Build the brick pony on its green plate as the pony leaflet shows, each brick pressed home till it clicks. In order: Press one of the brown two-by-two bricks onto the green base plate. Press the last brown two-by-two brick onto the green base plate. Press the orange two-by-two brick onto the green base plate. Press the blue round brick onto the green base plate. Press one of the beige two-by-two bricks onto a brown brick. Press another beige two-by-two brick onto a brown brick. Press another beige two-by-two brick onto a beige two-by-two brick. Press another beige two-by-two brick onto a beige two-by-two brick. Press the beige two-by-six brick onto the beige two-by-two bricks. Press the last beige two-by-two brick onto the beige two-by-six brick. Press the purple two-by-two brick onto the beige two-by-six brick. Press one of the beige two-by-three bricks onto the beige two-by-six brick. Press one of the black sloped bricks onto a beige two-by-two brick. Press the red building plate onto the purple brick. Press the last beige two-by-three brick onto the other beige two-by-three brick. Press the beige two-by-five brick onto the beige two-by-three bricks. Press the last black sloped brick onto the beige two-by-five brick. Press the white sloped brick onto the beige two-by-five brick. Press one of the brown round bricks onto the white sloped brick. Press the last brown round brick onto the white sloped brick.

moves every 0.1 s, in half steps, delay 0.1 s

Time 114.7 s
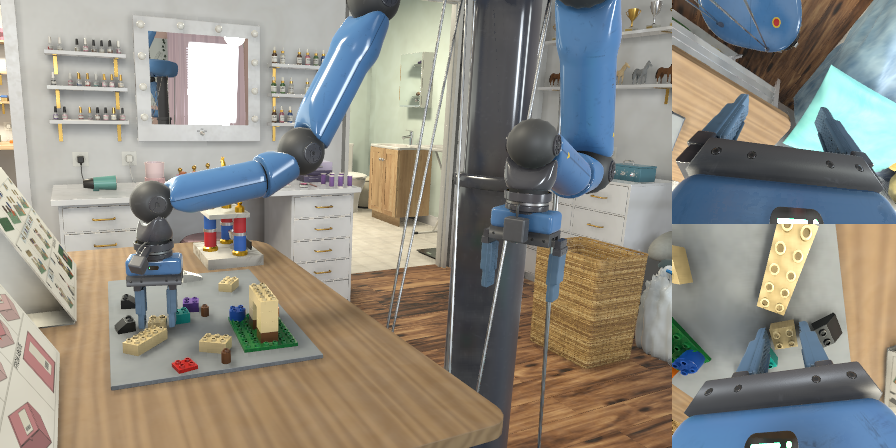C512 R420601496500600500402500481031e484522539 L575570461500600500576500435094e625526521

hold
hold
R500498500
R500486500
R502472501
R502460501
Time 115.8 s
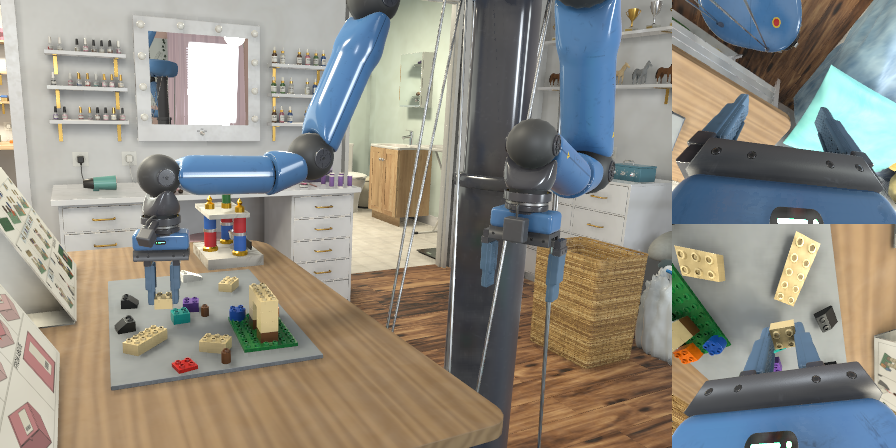C512 R428587494500600500402499478030e493527543 L575570460500600500576500435094e625526521

R599464478501492498500
R600470479501492498500
R599476477501490498500
R599480477501490498500
R594486479501492498500
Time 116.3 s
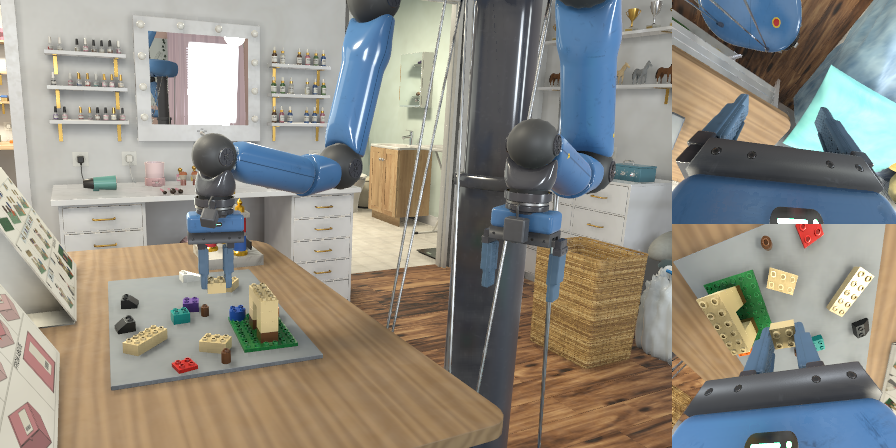C512 R455578488500600500405500470030e508531548 L575570461500600500576500435094e625526521

R585492481500492500500
R565498487
R542500491499496497500
R522502494
R508504497
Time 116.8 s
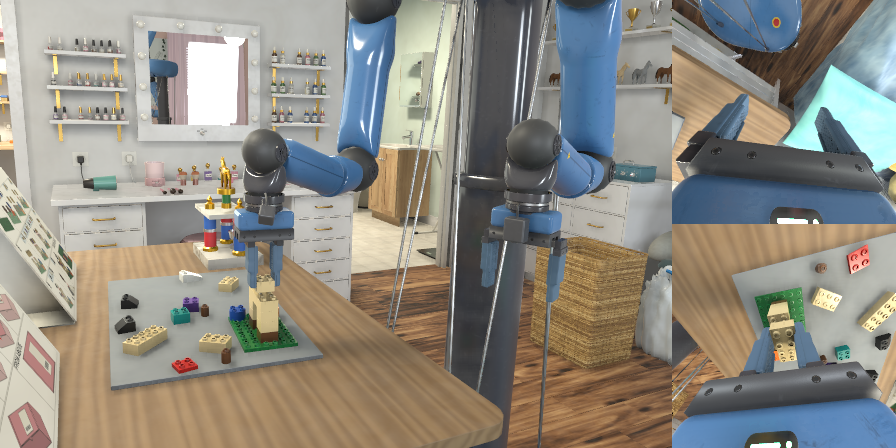C512 R472577484500600500406500465030e513532551 L575570461500600500576500435094e625526521

hold
hold
R500500500
hold
hold
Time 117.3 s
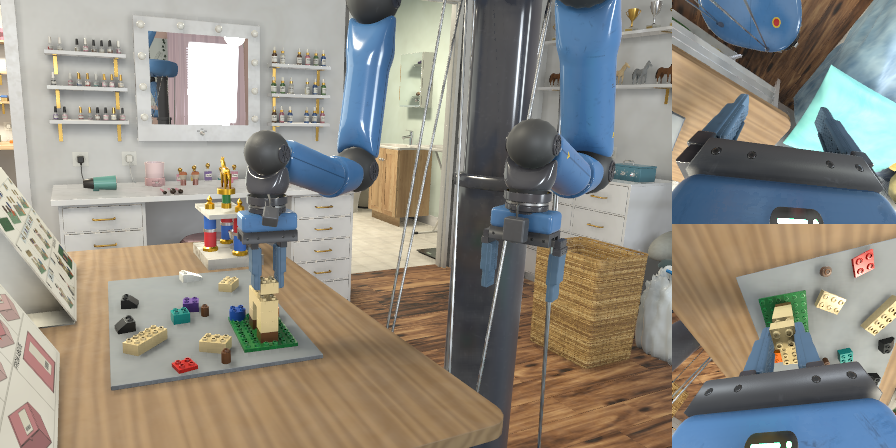C512 R473577484500600500406500465030e513532551 L575570461500600500576500435094e625526521

hold
hold
R500506500
R500510500
R500508500500502500500
R500506500
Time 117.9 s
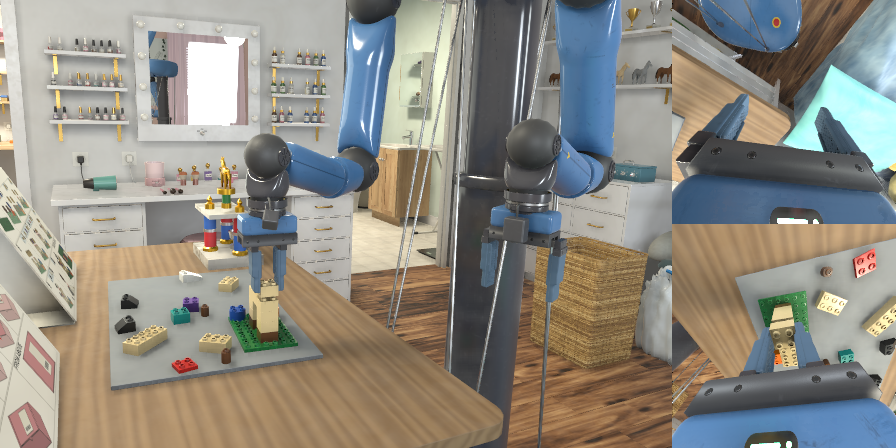C512 R473579484500600500406500465030e513532551 L575570461500600500576500435094e625526521

R500506500
R500506500
R500508500
R500512500
R500518500
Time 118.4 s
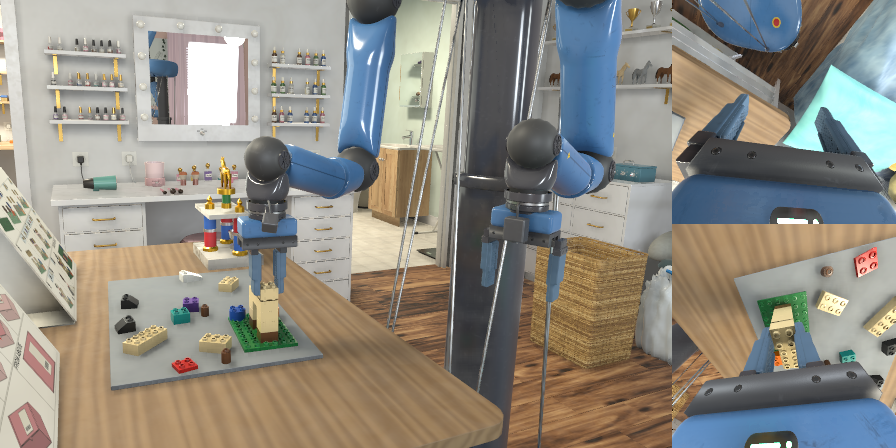C512 R473580484500600500406500466030e513532551 L575570461500600500576500435094e625526521

R500522500
hold
hold
hold
R500510500
R500502500502500501513
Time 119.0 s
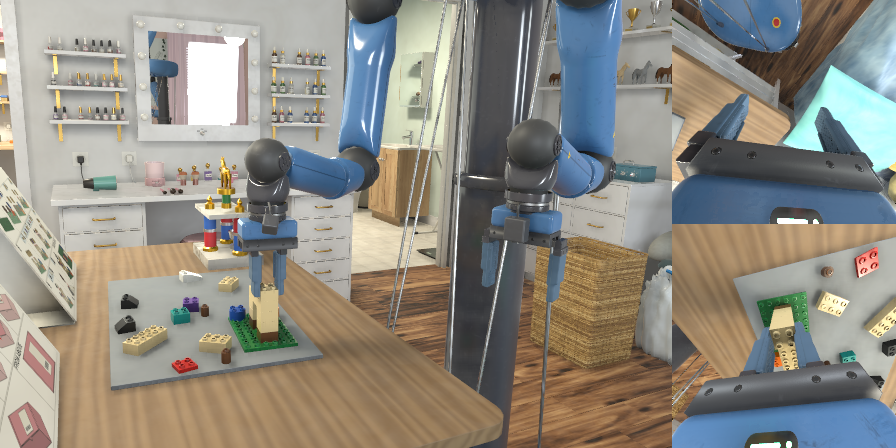C512 R473581484500600500406500466030e513532551 L576570461500600500576500435094e625526521

hold
R500500500
hold
hold
R500500500
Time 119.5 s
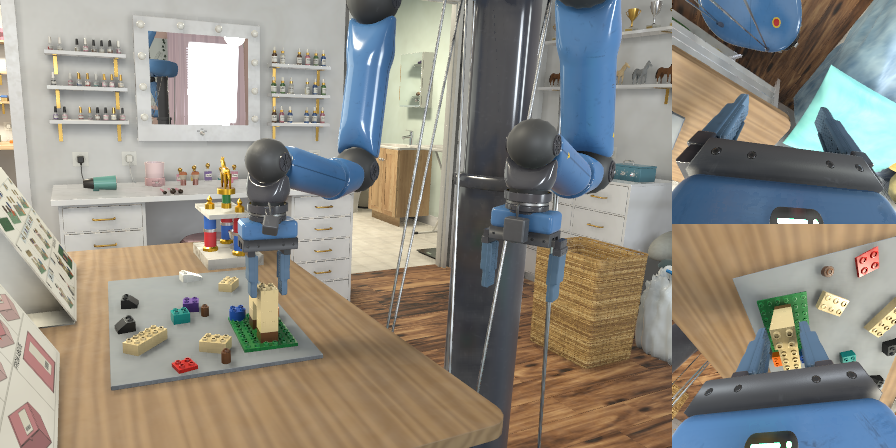C512 R473581483500600500406500466043e513532551 L575570461500600500576500435094e625526521

R500498500
R500486500
R500472500
R500466500
R496468505
R480480518
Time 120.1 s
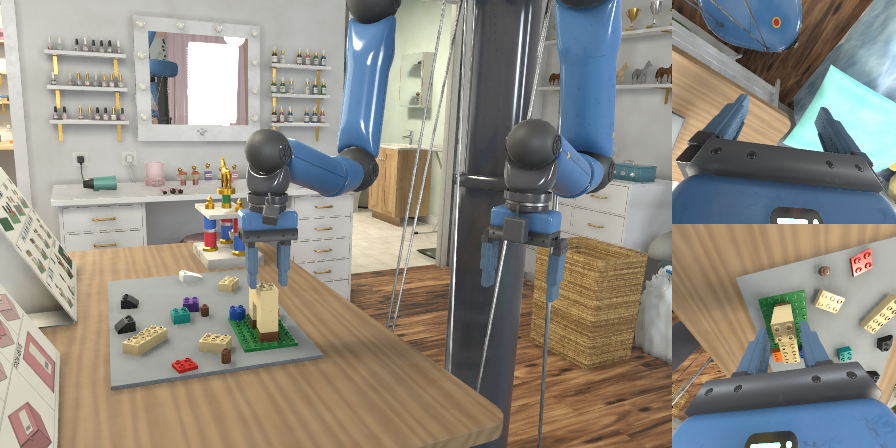C512 R473575484500600500406500466043e513532551 L575570460500600500576500435094e625526521

R461494534500502500500
R441508552500504500500
R425520565500506500500
R419530571500506500500
R418536573500506500500
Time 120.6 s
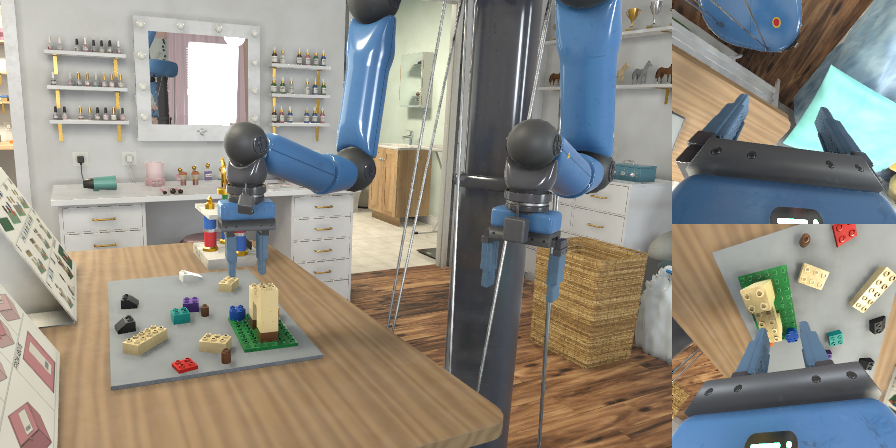C512 R458576497500600500405500469043e511532554 L575570461500600500576500435094e625526521

R418540573500506500500
R419544571502506501500
R422544568501506503500
R428542562499506502500
R445536547
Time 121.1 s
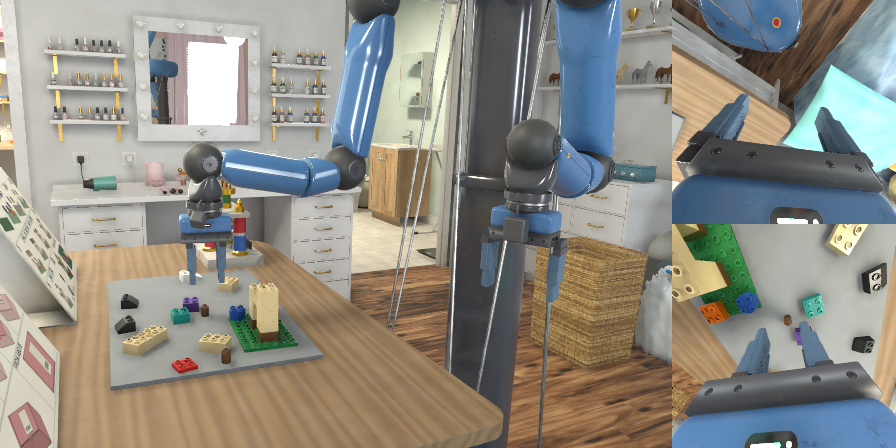C512 R434589518501600499403500475043e504531555 L575570460500600500576500435094e625526521

R464530531502502501500
R482520514
R492512503
hold
R500500500
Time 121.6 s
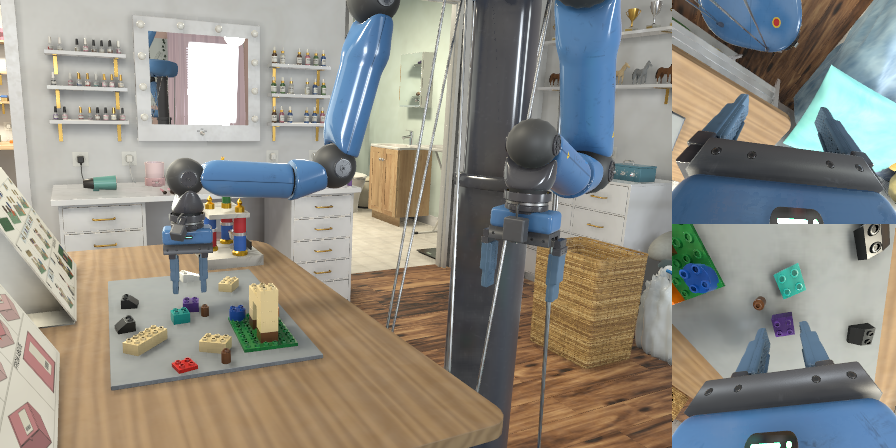C512 R429594522500600500403500476043e501531555 L575570460500600500576500435094e625526521

hold
hold
R502508501500502500500
R502516501
R500524500
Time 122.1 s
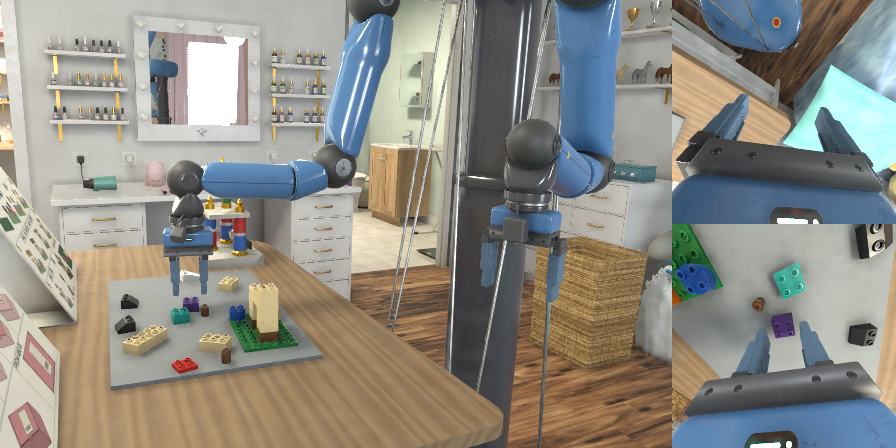C512 R429596522500600500403500477043e501531555 L575570461500600500576500435094e625526521

R500530500
R500526500
R500518500499500502460
R500508500499500502460
R500502500500500500460
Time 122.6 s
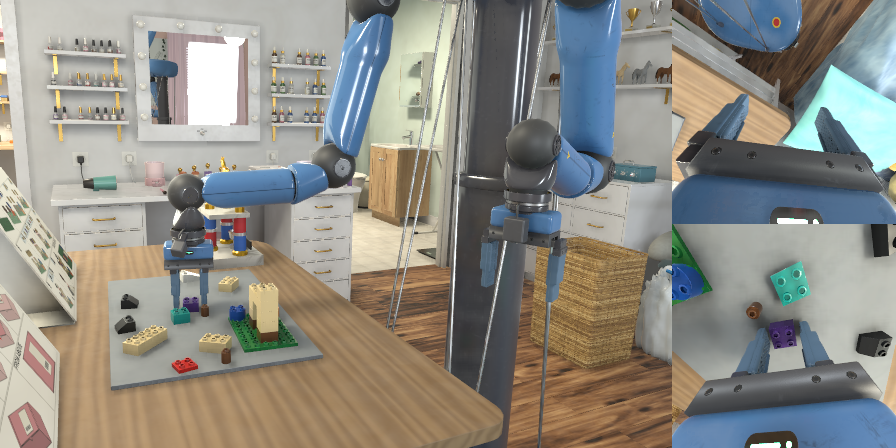C512 R429602522500600500403500477038e501531555 L575570461500600500576500435094e625526521

R500500500500500500462
hold
hold
R502496501
R503482499
R504464495
